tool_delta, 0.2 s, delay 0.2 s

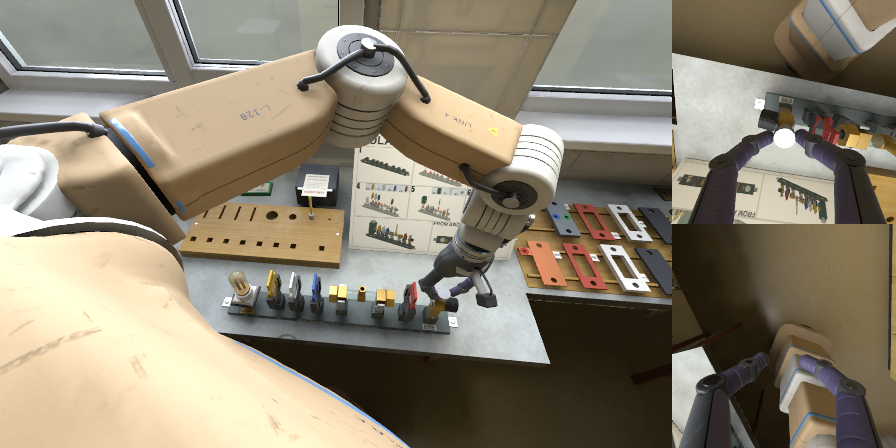R 418 438 -98, -1 100 -1, -38 -1 -92, 35, tips 0 -26 146, 0 25 147. L 206 512 253, 0 100 -1, -99 0 -14, 22, tips 0 20 146, 0 -19 147. Base. Head 41 50. Camera 650, 0 77 64, 100 0 0

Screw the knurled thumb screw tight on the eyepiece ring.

R500500500500500500501t500500500i500500500 L500500504500500562481t500478490i500531483 B500500500
